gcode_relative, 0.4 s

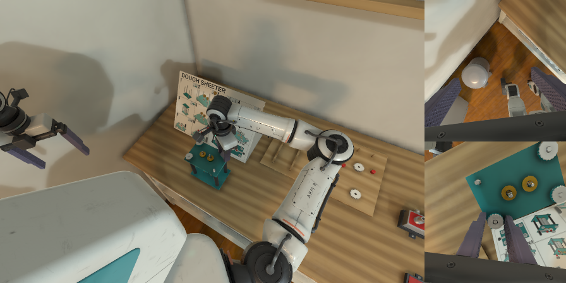R 436 -276 176, 0 0 -100, 99 14 0, 34. L 509 222 349, 0 0 -100, 0 -100 0, 128. Base. Camera 44 -180 890, 54 -8 -84, -30 -95 -10

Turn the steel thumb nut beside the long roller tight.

T1 G91 G1 X0.1 Y0.2 Z-0.3 A-0.2 B0.0 C44.8 S33.6
